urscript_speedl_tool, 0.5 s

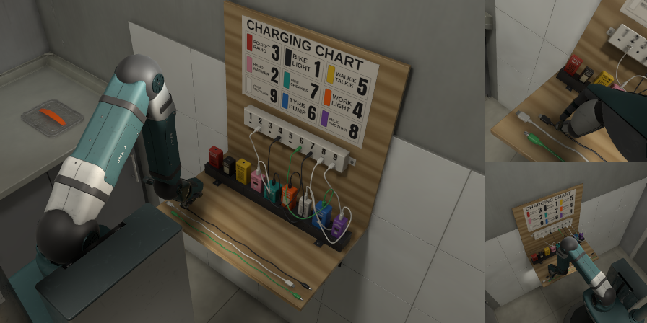R -169 1098 1017, -16 98 12, 63 0 77, 0, tips 15 38 125, 16 56 126, 6 44 74. Base. Camera 1989, 0 67 74, 100 0 0

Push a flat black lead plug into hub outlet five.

speedl(in_tool([0.039, -0.001, 0.059, 0.00, 0.09, 0.01]), a=5)
rq_move(255)
set_thumb([0.000, 0.000, 0.000])
set_index([0.000, 0.000, 0.000])
set_middle([0.000, 0.000, 0.000])
set_base([0.000, 0.000, 0.000])
